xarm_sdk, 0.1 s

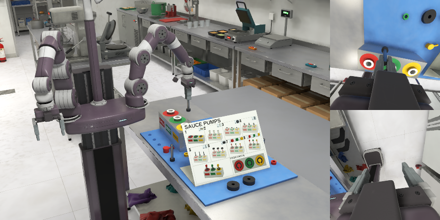R 359 -311 345, 0 0 -100, 0 -100 0, 94. L -9 536 242, -1 2 -100, 100 -3 -1, 12. Base. Camera 1902 -414 1023, -86 36 -37, 40 92 -4
right.set_servo_cartesian([358.7, -310.8, 345.4, 179.9, 0.0, 0.0])
right.set_gripper_position(850)
left.set_servo_cartesian([-9.0, 536.1, 242.5, -179.6, -0.9, 88.1])
left.set_gripper_position(110)
base.move(0.0, 0.0, 0.0)

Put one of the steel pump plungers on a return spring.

right.set_servo_cartesian([358.8, -311.2, 345.3, 180.0, 0.0, 0.0])
left.set_servo_cartesian([11.9, 495.0, 263.1, -179.8, -0.3, 88.1])
left.set_gripper_position(51)
base.move(-0.1, 0.0, 0.0)
